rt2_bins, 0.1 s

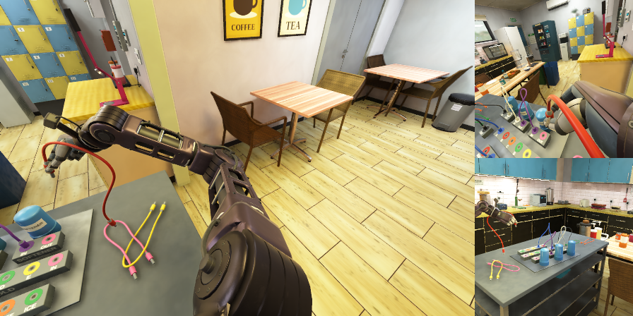R 567 -334 314, 51 60 -62, 76 -64 0, 3, tips 13 28 104, 13 50 106, 6 38 53, -8 36 46, -19 35 43. Base. Head -78 37. Camera 68 -89 596, 16 -78 -60, -98 -20 0

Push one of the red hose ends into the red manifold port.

0 128 128 128 128 128 128 255 128 128 128 128 128 128 128 128 128 128 128 128 128 128 128 128 128 128 128 128
